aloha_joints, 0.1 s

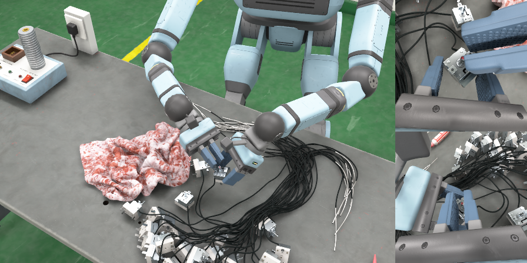R joints 49 16 -38 74 -113 46 -19, 806 -81 138, 56 72 -41, 73 -66 -16, 13. L joints 56 -1 -43 58 -129 62 -18, 796 -58 87, 38 -57 -73, -81 -59 5, 53. Torso joints 194. Camera 1585 116 1041, -68 -21 -70, -26 97 -4
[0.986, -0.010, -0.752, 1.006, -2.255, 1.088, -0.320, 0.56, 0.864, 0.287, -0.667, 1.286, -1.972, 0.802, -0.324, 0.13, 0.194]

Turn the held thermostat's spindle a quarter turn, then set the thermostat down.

[0.986, -0.010, -0.752, 1.006, -2.256, 1.087, -0.319, 0.46, 0.855, 0.309, -0.663, 1.322, -1.971, 0.813, -0.308, 0.13, 0.194]
